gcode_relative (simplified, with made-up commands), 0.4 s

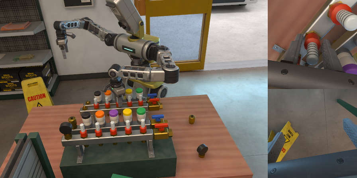R 321 -440 1098, 0 0 -100, 65 76 0, 110. L 407 182 986, 0 0 -100, -32 -95 0, 36. Base. Camera 1109 989 1759, -61 -58 -54, -67 74 -5

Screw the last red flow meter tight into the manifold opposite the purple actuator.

T2 G91 G1 X-0.2 Y-0.1 Z-1.2 A0.0 B0.1 C44.4 S36.3
